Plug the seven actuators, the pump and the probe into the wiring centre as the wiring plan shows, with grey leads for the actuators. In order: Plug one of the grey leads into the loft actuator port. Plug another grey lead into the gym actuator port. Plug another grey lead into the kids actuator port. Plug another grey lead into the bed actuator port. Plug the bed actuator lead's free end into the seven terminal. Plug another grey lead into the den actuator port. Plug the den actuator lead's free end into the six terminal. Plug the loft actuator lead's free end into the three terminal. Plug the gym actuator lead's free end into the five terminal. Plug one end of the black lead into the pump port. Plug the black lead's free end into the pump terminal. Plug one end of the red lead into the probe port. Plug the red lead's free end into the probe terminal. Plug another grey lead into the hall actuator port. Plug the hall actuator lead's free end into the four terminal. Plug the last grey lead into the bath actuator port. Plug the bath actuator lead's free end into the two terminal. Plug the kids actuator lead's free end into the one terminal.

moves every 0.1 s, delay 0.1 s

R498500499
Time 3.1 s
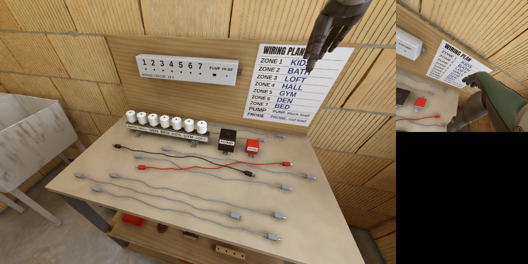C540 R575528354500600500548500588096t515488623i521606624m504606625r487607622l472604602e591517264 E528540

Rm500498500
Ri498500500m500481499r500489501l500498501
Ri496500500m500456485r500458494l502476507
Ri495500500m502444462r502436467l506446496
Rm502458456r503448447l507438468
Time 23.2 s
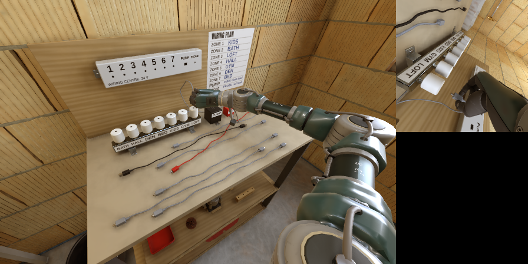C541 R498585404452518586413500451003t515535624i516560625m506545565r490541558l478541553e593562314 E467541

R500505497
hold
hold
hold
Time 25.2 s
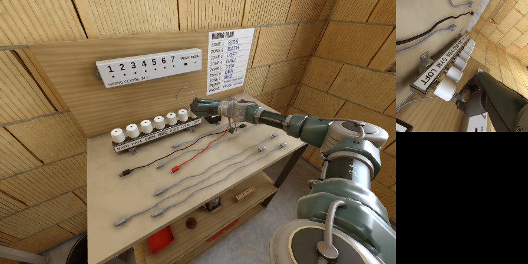C541 R498591405451511586413501451001t514536624i516560625m506545564r490543557l478541552e593565314 E467541

R502509501l500501499
R502510501t506523490i505474489r500500499
R502511502i504473488
Rt507521491m500500499
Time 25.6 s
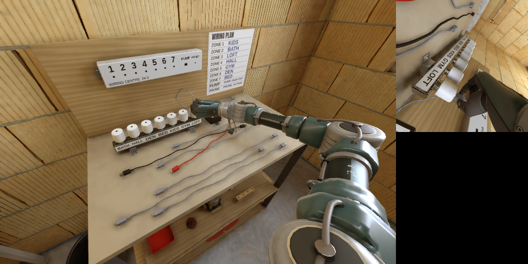C541 R498592405450511586413500450000t512539623i515561626m506545563r490543556l478542551e592566315 E467541

hold
hold
R502509503
R501510504
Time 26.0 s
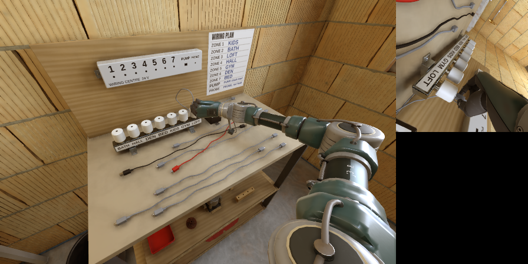C541 R498592405450510586413500450000t512539623i516561626m507545563r490543556l478542551e592566315 E467541

Rt509521491i505473488
hold
Rt506522491
hold
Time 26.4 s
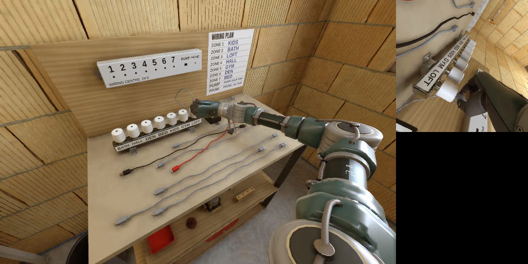C541 R498593406450510586413500450000t512539623i515561626m507545563r490543556l478542551e592567316 E467541

R502510502t506523490i506471487
R503511502t507524489i506470486
R503512502t507525489
hold
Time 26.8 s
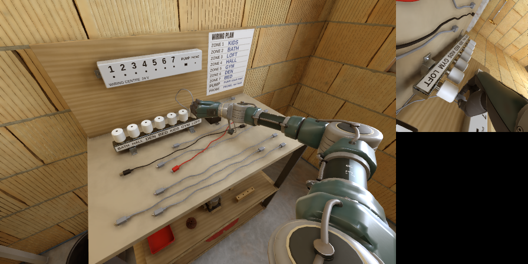C541 R498593406450510586414500450000t510540622i515562626m507545563r490543556l478542551e592567316 E467541

hold
hold
hold
R504511503
R504512504
